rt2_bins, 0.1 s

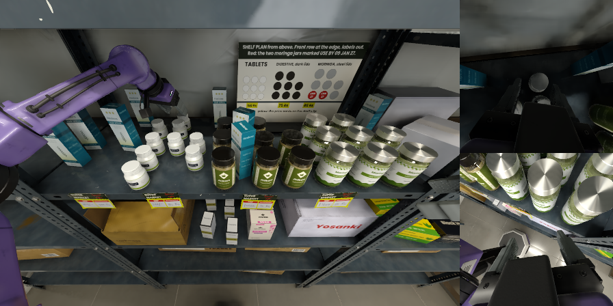R 305 -394 1300, 43 31 -85, 58 -82 0, 82. L 672 199 1310, 55 -19 -81, -31 -95 1, 61. Base. Head 0 40. Camera 135 0 1553, 77 0 -64, 0 -100 0

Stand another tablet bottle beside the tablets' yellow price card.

0 128 128 128 128 128 128 32 129 127 127 128 129 127 89 128 128 128 128 128
